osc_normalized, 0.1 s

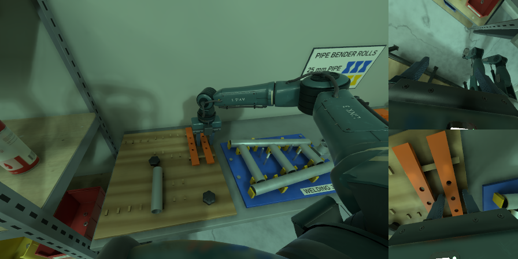R 511 -263 31, -1 1 -100, -25 -97 0, 44. L 201 421 175, 0 0 -100, 8 -100 0, 110. Base. Head -24 40. Camera 107 -34 490, 70 -31 -64, -41 -91 0

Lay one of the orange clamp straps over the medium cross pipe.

[0.000, 0.000, 0.000, 0.000, 0.000, 0.000, 0.66, 0.000, 0.000, 0.000, 0.000, 0.000, 0.000, -1.00, 0.000, 0.000, 0.000, 0.000, 0.000]
